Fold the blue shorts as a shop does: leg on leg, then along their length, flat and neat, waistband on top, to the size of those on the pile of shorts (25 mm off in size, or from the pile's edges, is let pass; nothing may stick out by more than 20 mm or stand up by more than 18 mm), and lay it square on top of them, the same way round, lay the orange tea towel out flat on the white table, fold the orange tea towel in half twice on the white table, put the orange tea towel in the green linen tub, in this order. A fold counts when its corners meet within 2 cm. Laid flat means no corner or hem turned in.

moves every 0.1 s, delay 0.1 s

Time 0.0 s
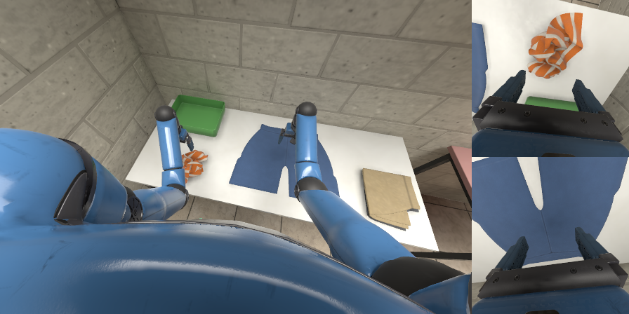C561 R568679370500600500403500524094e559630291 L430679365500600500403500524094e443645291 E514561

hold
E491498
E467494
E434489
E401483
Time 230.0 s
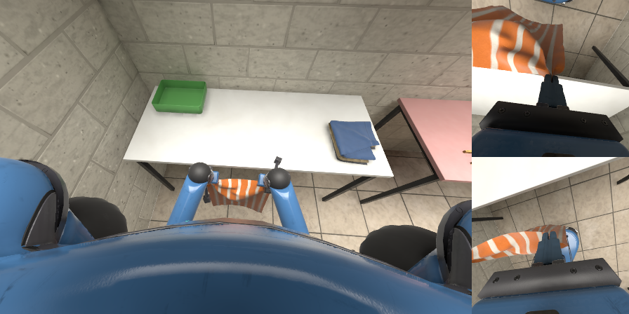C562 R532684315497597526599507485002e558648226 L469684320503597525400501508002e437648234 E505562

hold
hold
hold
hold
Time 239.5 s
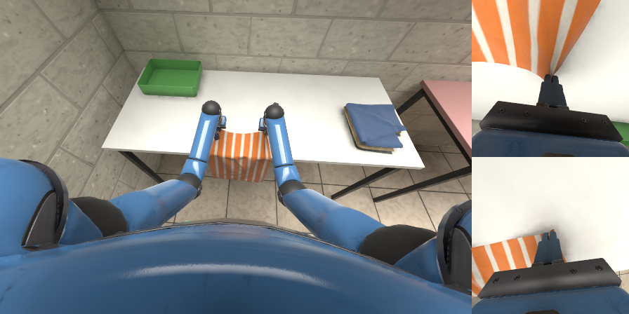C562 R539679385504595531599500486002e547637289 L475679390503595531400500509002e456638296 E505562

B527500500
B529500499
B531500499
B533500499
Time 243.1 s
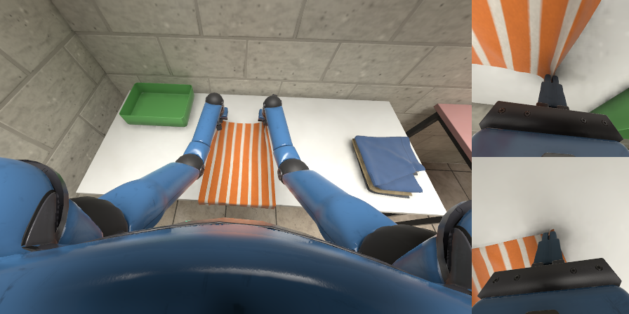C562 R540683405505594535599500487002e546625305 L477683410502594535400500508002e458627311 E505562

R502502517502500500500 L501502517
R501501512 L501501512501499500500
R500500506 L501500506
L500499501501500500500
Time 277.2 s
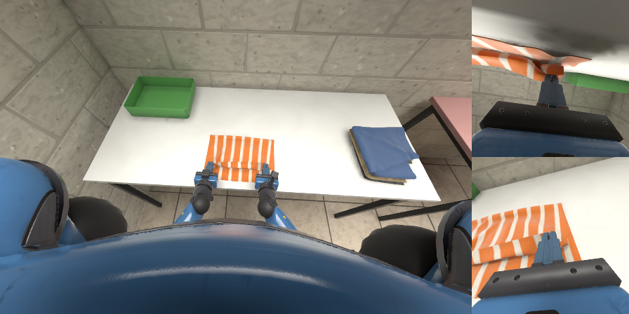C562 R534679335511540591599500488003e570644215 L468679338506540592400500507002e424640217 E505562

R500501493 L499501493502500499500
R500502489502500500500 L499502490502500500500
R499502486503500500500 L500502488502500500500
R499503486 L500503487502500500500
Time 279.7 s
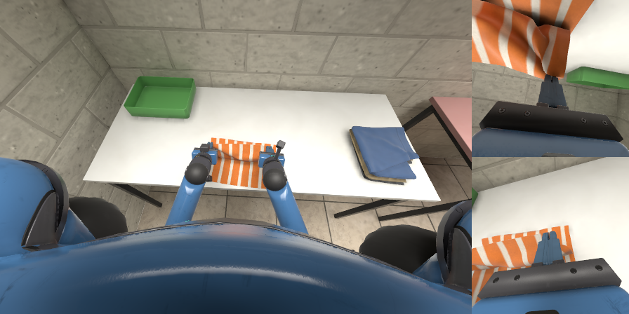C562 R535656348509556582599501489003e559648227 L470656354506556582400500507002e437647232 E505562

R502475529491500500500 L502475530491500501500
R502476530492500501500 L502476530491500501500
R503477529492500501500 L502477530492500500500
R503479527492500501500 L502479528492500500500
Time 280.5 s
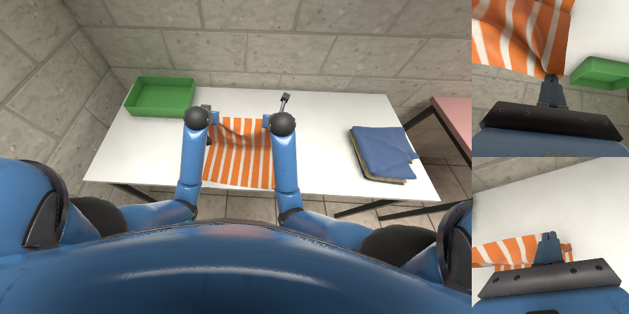C562 R537638371508573568599500488002e546646269 L471638377505573568400500507002e452646277 E505562

hold
R499499499
hold
hold
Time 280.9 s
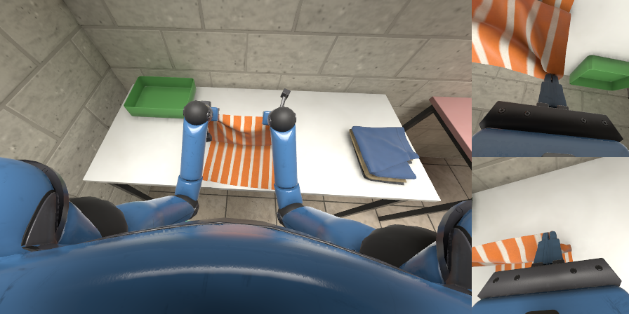C562 R537637373508574567599500489002e546644273 L471637379505574567400500507002e453645281 E505562

hold
hold
B503500500
B509500500
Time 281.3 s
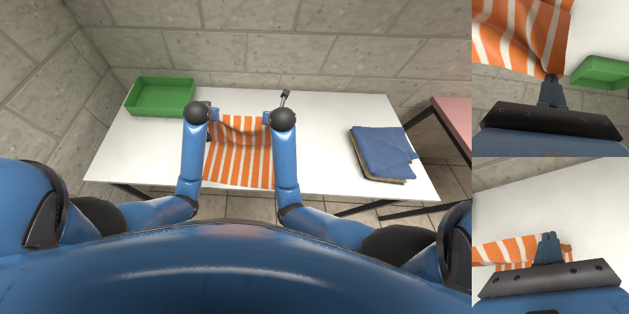C562 R537637373508574567599500489002e546644273 L471637378505574567400500507002e453645281 E505562

B517500500
B523500500
B528500500
B531500500
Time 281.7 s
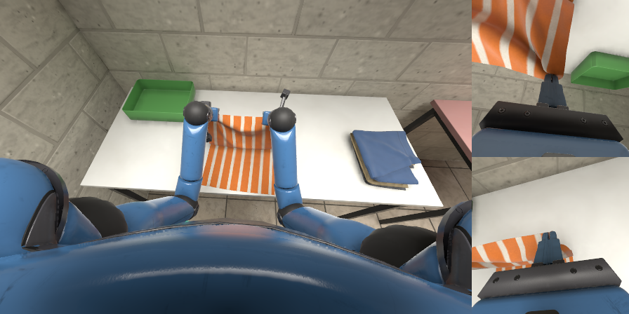C562 R537637373508574567599500489002e546645272 L471636379505574567400500507002e453645280 E505562

B531500500
B529500500
L500499498 B526500499
B521500499
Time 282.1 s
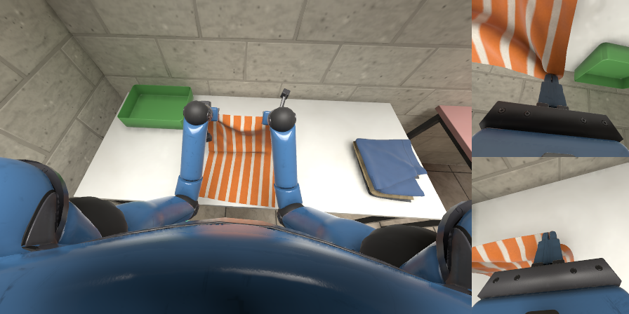C562 R537637372508574567599500489002e546644271 L471637378505574567400500507002e453645279 E505562

B515500500
B507500500
hold
hold
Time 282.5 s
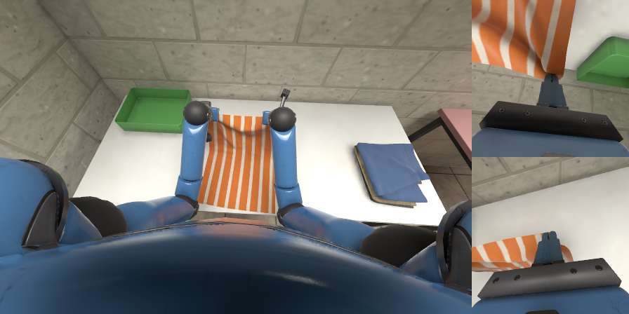C562 R537637372508574567599500489002e546644272 L471637378505574567400500507002e453645280 E505562

hold
hold
hold
hold
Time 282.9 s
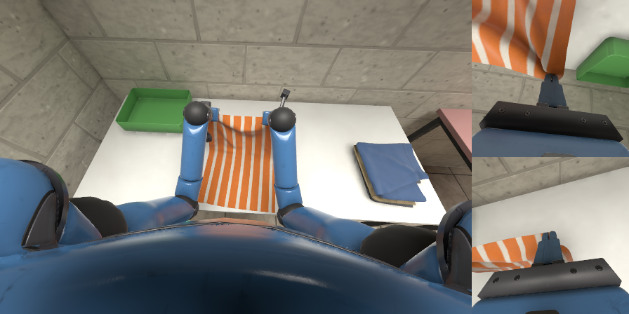C562 R537637373508574567599500489002e546644273 L471637378505574567400500507002e453645281 E505562

hold
hold
hold
hold
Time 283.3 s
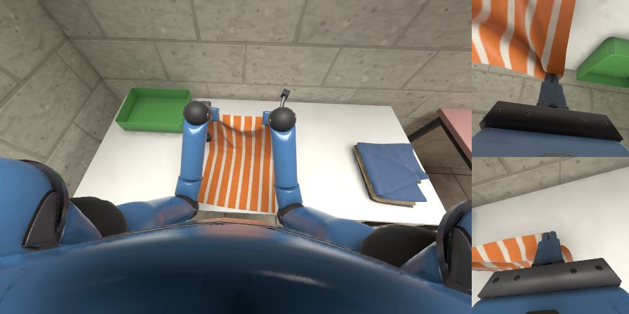C562 R537637373508574567599500489002e546645273 L471637378505574567400500507002e453645281 E505562

R500506506499500500500 L500506506499500500500
R501512513497500500500 L501512513497500500500
R501518518495500501500 L501517519496500500500
R501521521495500501500 L501521522495500500500
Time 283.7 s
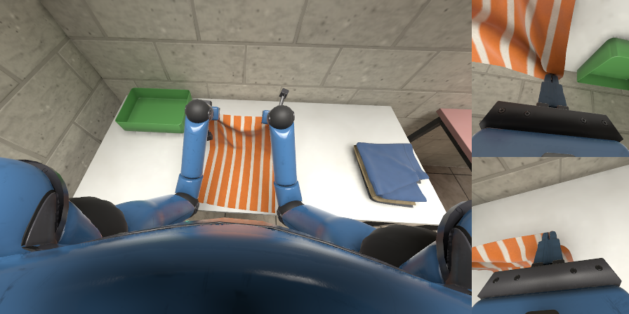C562 R537640376507576565599500489002e546644275 L472640382505576565400500507002e453645282 E505562

R502522522495500500500 L502523522495500500500
R502521522495500501500 L502522522495500501500
R501522521495500501500 L501522522495500501500
R502522521495500500500 L501522521495500500500
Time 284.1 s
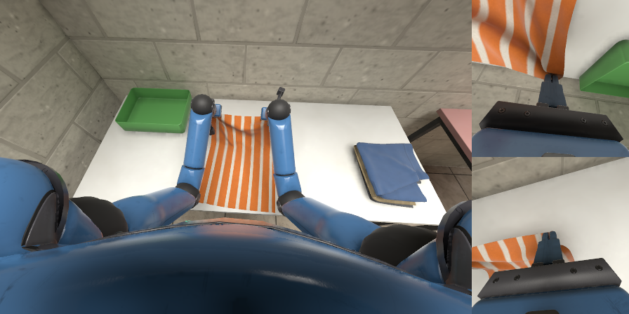C562 R538650386507581558599500489002e546641282 L472651392504581558400500507002e454642289 E505562

R502522521495499501500 L502522521495500500500
R501523521495499501500 L501522522495500500500
R501523521495500500500 L501523521495500500500
R501522521495500501500 L502523521495500500500
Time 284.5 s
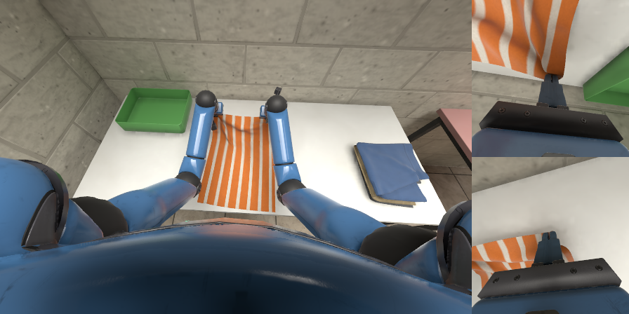C562 R538661396506586551599500489002e546637290 L473661402504586551400500507002e455638297 E505562

R502522521495500501500 L502523521495500500500
R502523521495500500500 L501523520495500501500
R501523520495500500500 L501523520495501501500
R501523520495500501500 L502522520495500500500
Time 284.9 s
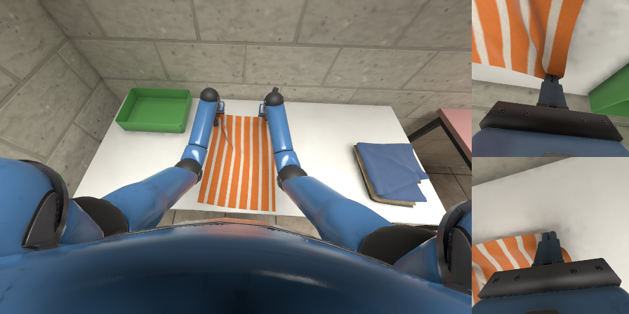C562 R539672405505590544599500489002e546630299 L474672411503590544400500507002e456631307 E505562

R501521519495500501500 L502521519495500500500
R502518517496500501500 L501519517496500500500
R501514513497500500500 L500515512497500500500
R501511509498500500500 L500510508497500500500
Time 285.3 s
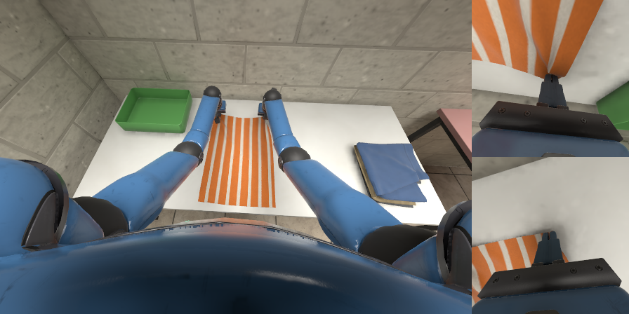C562 R540681413504593537599500489002e546619311 L474681419503593537400500507002e458621318 E505562

R500505504 L501504505
hold
L500499499
hold
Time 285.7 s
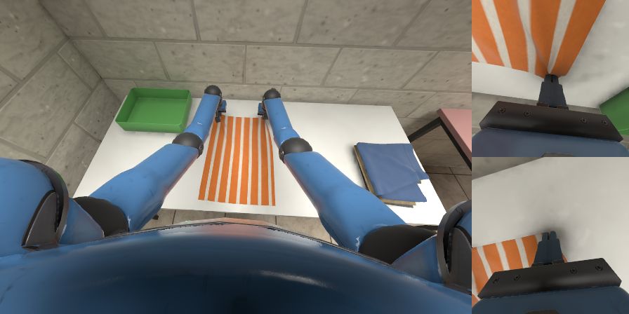C562 R540683415504593536599500489002e545613316 L475683421503593536400500508002e458615323 E505562

hold
hold
R500500500 L500500500
R500502500 L500502500
R500504500 L500504500
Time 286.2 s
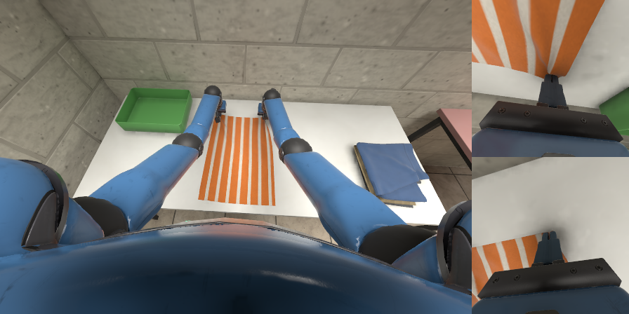C562 R540683415504593536599500489002e545613316 L474683421503593536400500508002e458615323 E505562

R500505500 L500505500
R500505500 L500505500
R500505500 L500505500
R500505501 L500505500
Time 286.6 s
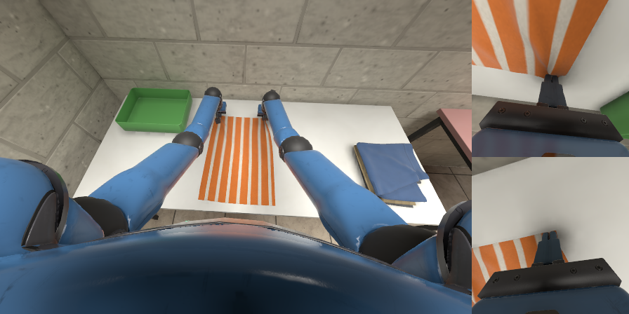C562 R540686415504593536599500489002e545611317 L474686421503593536400500508002e458614323 E505562

R500505501 L500505500
R500505500 L500505500
R500506500 L500506500
R500500499 L500500500
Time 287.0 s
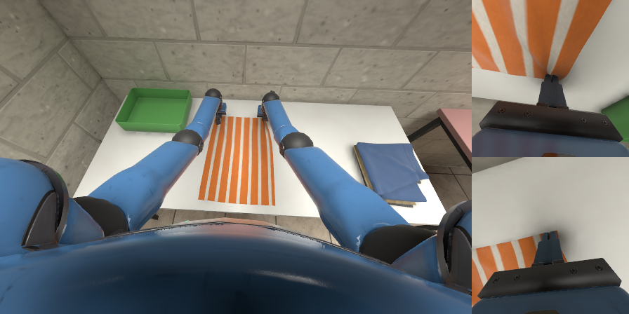C562 R540687416504593536599500489002e545609319 L474687422503593536400500508002e459613325 E505562

hold
hold
hold
hold
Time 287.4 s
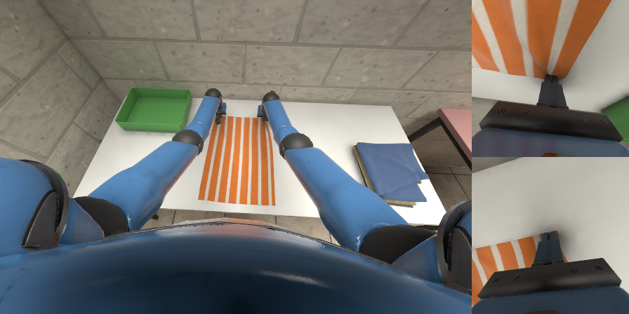C562 R540687416504593536599500489002e545609318 L474687422503593536400500508002e458613324 E505562

hold
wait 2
R500501500 L500501500
L500502500
R500502500 L500503500
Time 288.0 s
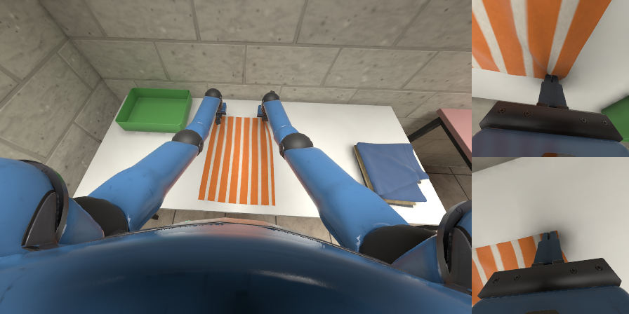C562 R540687416504593536599500489002e545609318 L474687422503593536400500508002e459613325 E505562

R500502500500500500508 L500503500500500500510
L500503500500500500509
hold
R500502500499500500500
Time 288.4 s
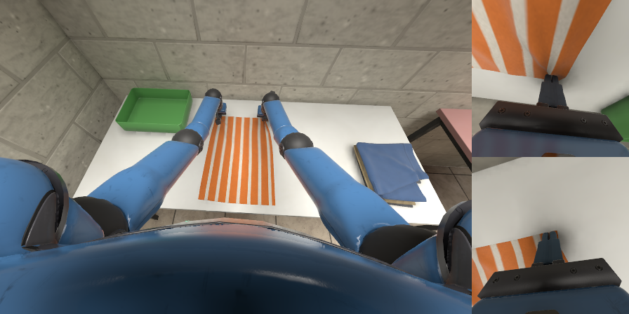C562 R540687416504593536599500489002e545609319 L474687422503593536400500508002e459613325 E505562

hold
R500501500 L500501500
R501500500500500500511 L499500500500500500510
R504501500 L497501500
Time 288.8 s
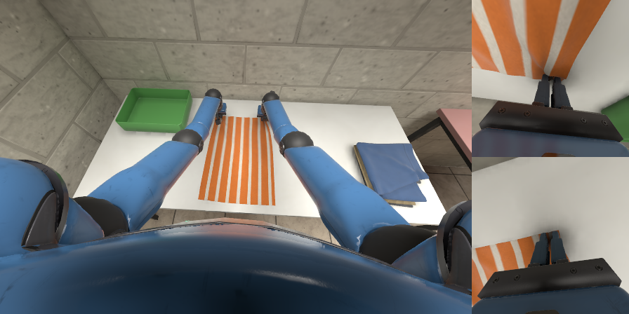C562 R540687416504593536599500489010e545608319 L475687422503593536400500508011e459613325 E505562

R506501499500500500510 L495502500500500500521
R506502499 L494503500
R506502499500500500510 L494504500500500500528
R507502500 L495504500
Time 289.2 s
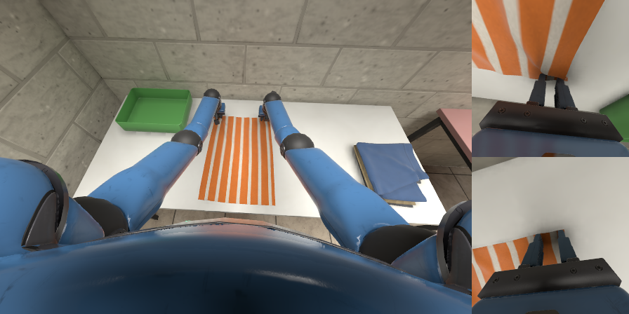C562 R542687416504593536599500489031e546610319 L473688422503593536400500507029e458613325 E505562

R508502500 L495504500
R508503500 L494504500
R506503500 L495504500
hold
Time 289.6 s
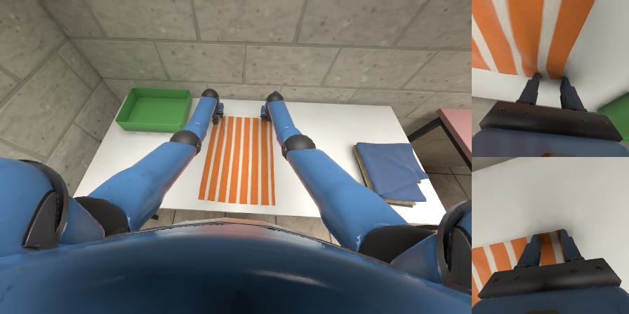C562 R545688416504593536599500489041e547611318 L470688423503593536400500508042e456614325 E505562

hold
hold
R500490498 L499490497
R500478495 L499479494499501501500
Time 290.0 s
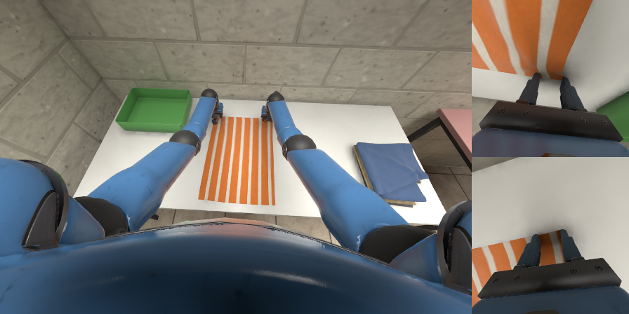C562 R545687415504593536599500489042e548611318 L470687422503593536400500508043e456614325 E505562

R500478491499505501500 L499478492499505501500
R500486488498510502500 L500486488498510502500
R499493486498514503500 L499493485497514503500
R499497485497517503500 L499498485497517504500
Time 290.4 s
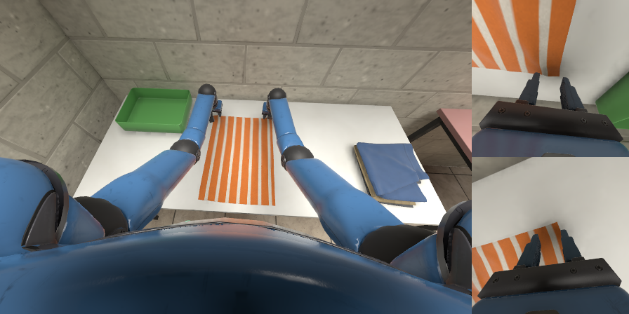C562 R545679411505594534598502479042e548618312 L470680418505594534402498518043e455620320 E505562

R500500484496518504500 L499500484497519504500
R500500484497518504500 L500500483497519504500
R500500482497518503500 L499500481497518504500
R499499480497518503500 L499499480496518504500
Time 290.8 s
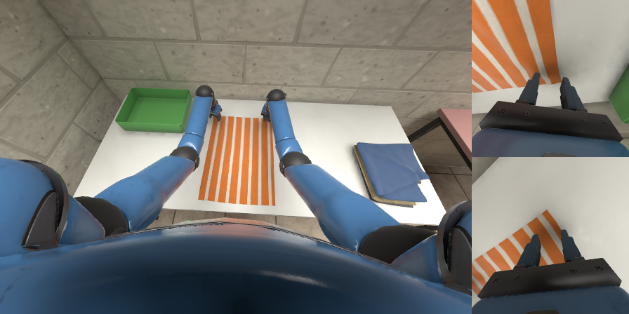C562 R545679403508596527588506453042e547622308 L469679410507596528411494545043e454624315 E505562

R499499479497518504500 L499499479496518504500
R499500478496518504500 L498499479497518503500
R499500478496518504500 L498501477497518503500
R499500477497518504500 L498500476496518504500
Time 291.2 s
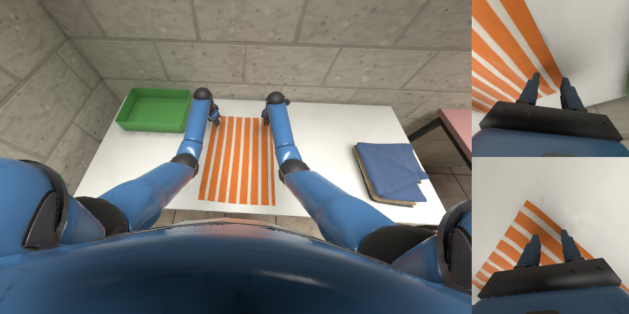C562 R545679394509598520571508430042e547626304 L468679401509597521428492569043e453629311 E505562

R499500475497517503500 L498500475496518504500
R499500474496517503500 L498500474497518504500
R499500473496518504500 L498500472497518504500
R499500472497518504500 L497500471496518504497
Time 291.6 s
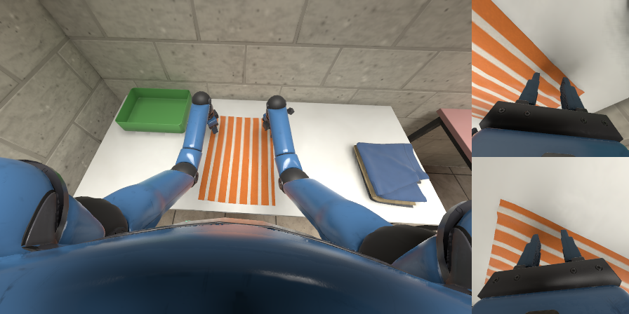C562 R544679383508599513549507413042e547631298 L468679390508599514450492586043e452633304 E505562

R499500471497518504500 L497500470496518504497
R498500470496518504500 L497500469496518504497
R498500468496518503500 L497500468497518504497
R498500467497517503500 L497500467497518504500
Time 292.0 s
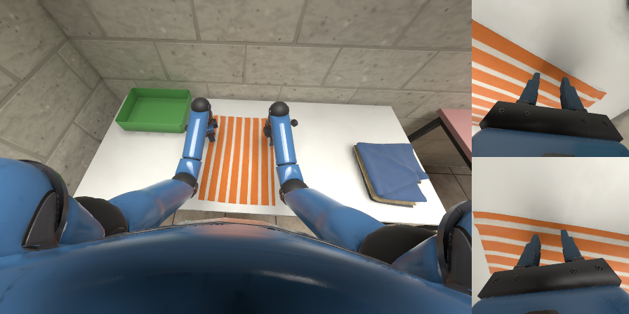C562 R544679370505600506522505403042e548637290 L466679376504600507477495597040e452638296 E505562

R498500469497516504500 L497500468496517503500
R499500472497514503500 L497500471497515503500
R499500477497511502500 L497500477498512503500
R499500483498509502500 L498500482498509502500
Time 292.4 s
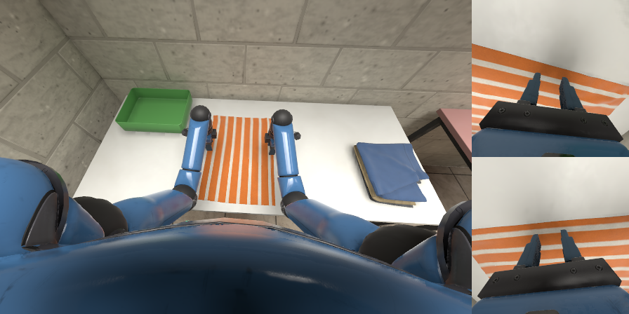C562 R543679357501600501499501400042e549642280 L465679363500600502502498600040e451643287 E505562

R500500491 L499500490
hold
hold
hold
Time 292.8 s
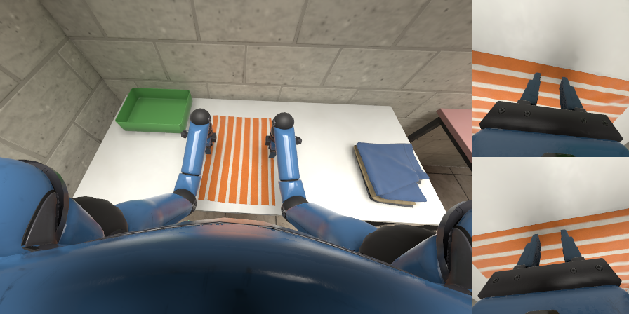C562 R543679353500600500493500400042e550643277 L464679359499600501507499600040e451644284 E505562

hold
R500507499 L500506500
R500513499 L499512500
R500515499 L499515500499500500500
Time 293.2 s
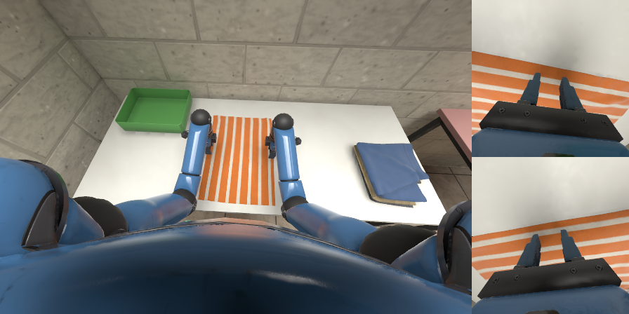C562 R543681353500600500493500400042e550643277 L464681359499600501507499600040e451644283 E505562

R500514499500501500500 L499514501
R501509499 L499508501
R501502500500500500500
R500499500
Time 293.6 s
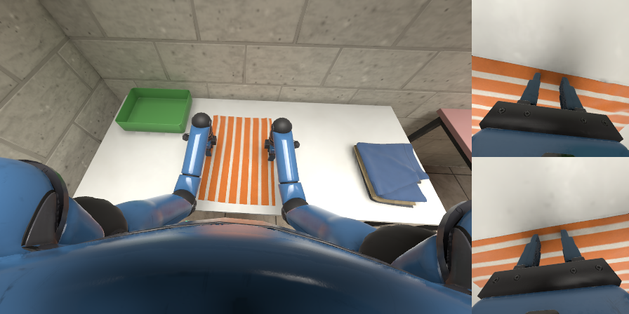C562 R543686353500600500492500400042e550644275 L464686359499600500507501600040e451645283 E505562

hold
hold
R500502500 L500502500500501499500
R500505500 L500505500
R500505500 L500506499
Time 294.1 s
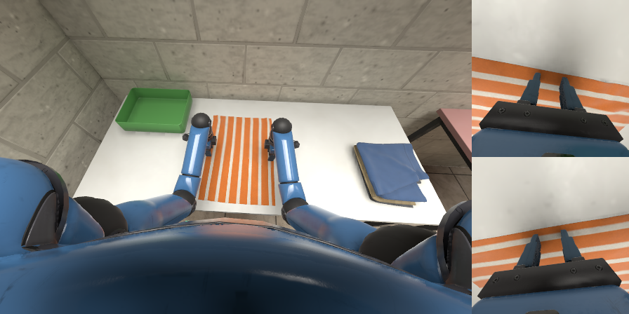C562 R543687353500600500492500400042e550644275 L464687359500600500508500600040e450645283 E505562

R500505500 L500505499
R500505499 L500505500
R500505499 L500505500
R500506500500500500497 L500505500
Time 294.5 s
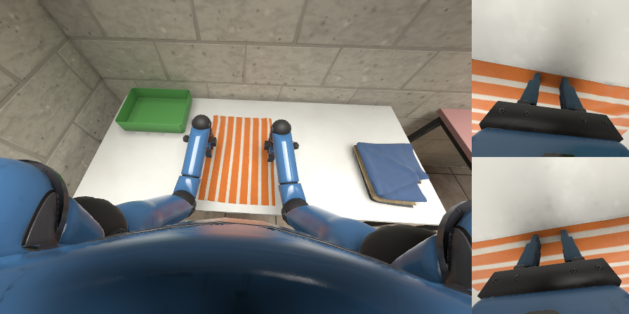C562 R543689353500600500492500400042e550644275 L464689359500600500508500600040e450645282 E505562

R500500500500500500496 L500500500
R500500500500500500509
hold
hold
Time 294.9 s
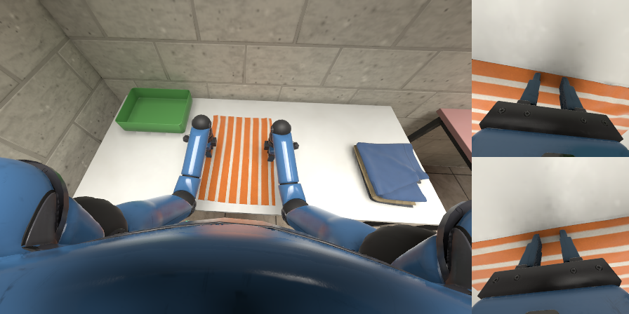C562 R543689353500600500492500400038e550644274 L464689359500600500508500600040e450645282 E505562

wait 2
R500500500
R500501500 L500501500
R500502500 L500502500
R500503499 L500504500
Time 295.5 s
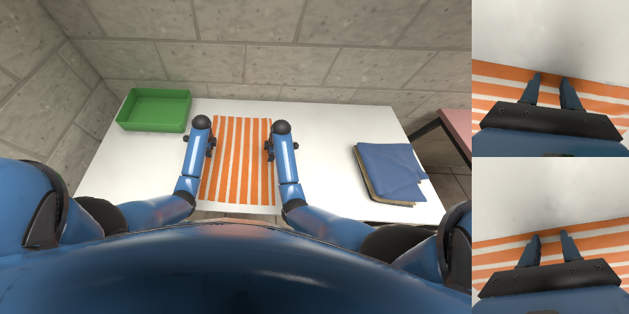C562 R543689353500600500492500400040e550644275 L464689359500600500508500600040e450645282 E505562

R500504500
R500504500499500500500
R500504500499500500495 L500504500500500500496
L500505500
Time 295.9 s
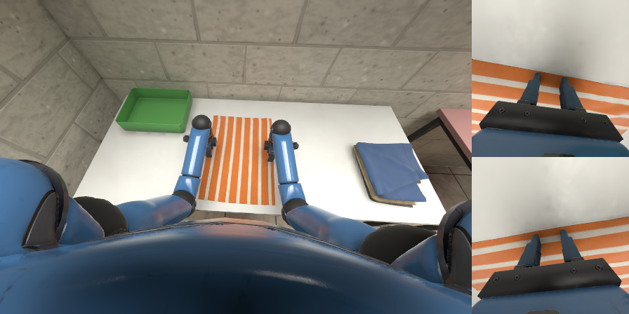C562 R543689353500600500492500400040e550644275 L464689360500600500508500600040e450645283 E505562

R500504500500500500495 L500505500500500500496
R500504500500500500497 L500504500
L500504500500500500497
hold
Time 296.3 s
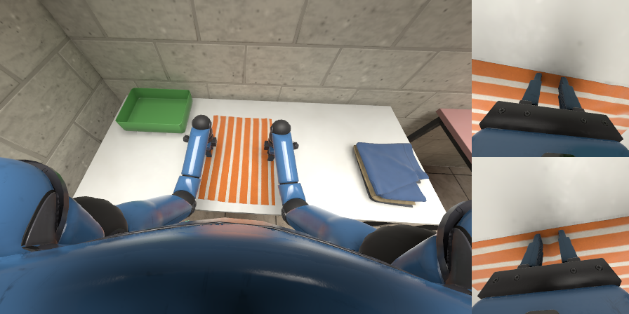C562 R543689354500600500492500400033e550644275 L464689360500600500508500600036e450645283 E505562

hold
L500504500500500500496
hold
R500504500500500500503 L500505500500500500503
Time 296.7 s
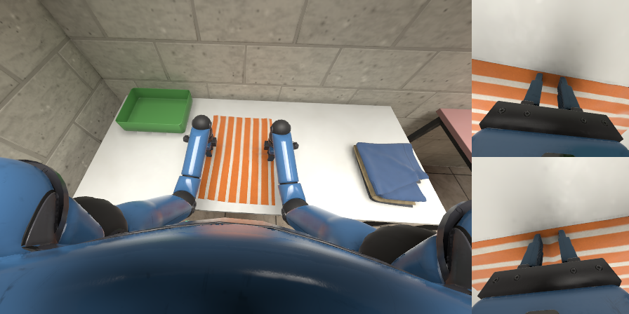C562 R543689353500600500492500400033e550644275 L464689360500600500508500600032e450645283 E505562

R500504500500500500497 L500504500500500500497
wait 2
L500505501500500500496
L500504501500500500508
hold
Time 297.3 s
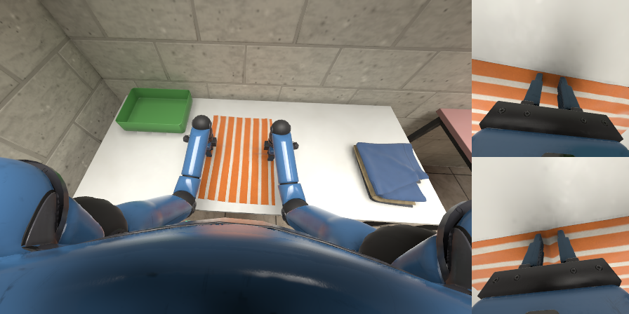C562 R543689353500600500492500400030e550644275 L464689360500600500508500600032e450645283 E505562

R500504501499500500495 L500504500500500499497
L500505500
R500504500
L500504500500500500495
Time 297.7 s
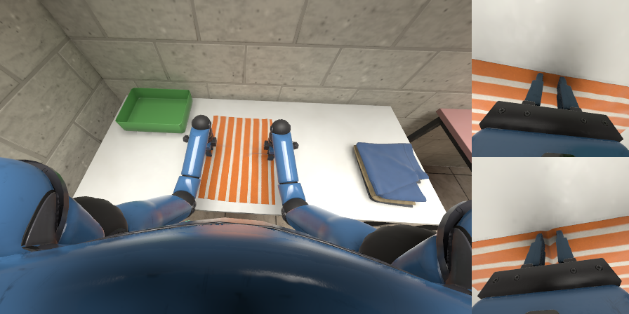C562 R543689353500600500492500400025e550644276 L464689360501600500508500600030e450645283 E505562

hold
hold
R500505500
hold
R500504500
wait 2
R500505500
hold
R500504500
hold
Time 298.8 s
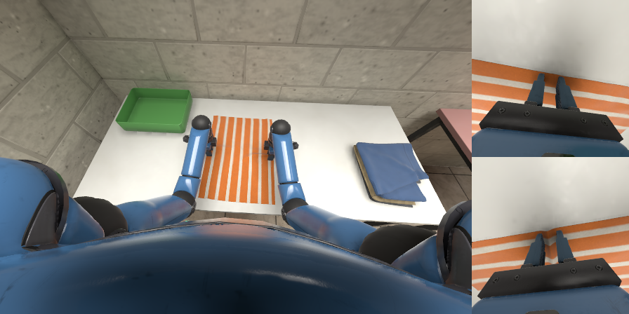C562 R543689353501600500492500400025e550644275 L464689360500600500508500600026e450645282 E505562

hold
hold
R500505500
hold
hold
R500504500
hold
hold
hold
R500505500
hold
hold
R500504500
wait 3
R500505500
hold
hold
R500504500
hold
hold
R500505500
hold
R500504500
hold
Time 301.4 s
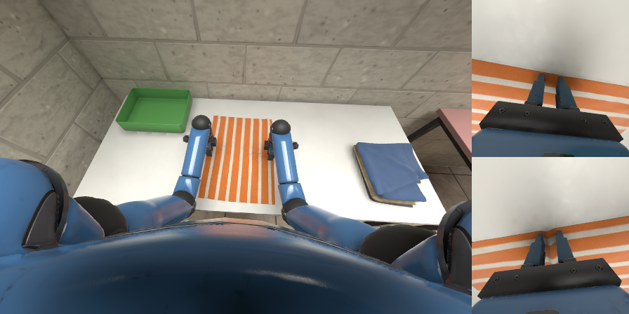C562 R543689353501600500492500400025e550644275 L464689360500600500508500600026e450645282 E505562

hold
R500505500
hold
R500504500
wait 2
R500505500
hold
R500504500
R500504500500500501495 L500504501500500500495
hold
R500505500499500500495 L500504500500500500494
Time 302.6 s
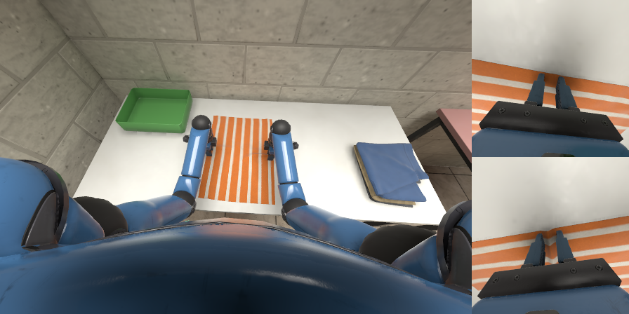C562 R543689353500600501492501400025e550644275 L464689360500600500508500600026e450645282 E505562

hold
L500504501
R500504500500500500497
hold
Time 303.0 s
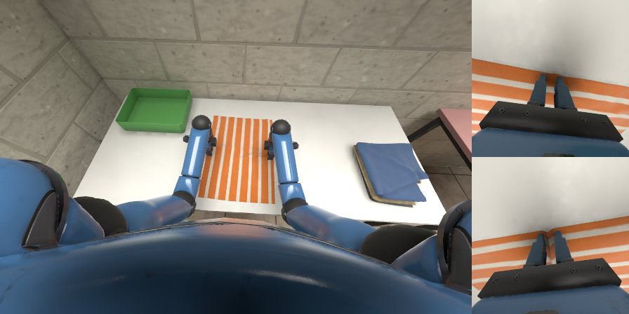C562 R543689354500600500492500400021e550644276 L464689360500600500508500600020e450645282 E505562

hold
R500504500499500500497 L500504501500500500495
hold
R500505500
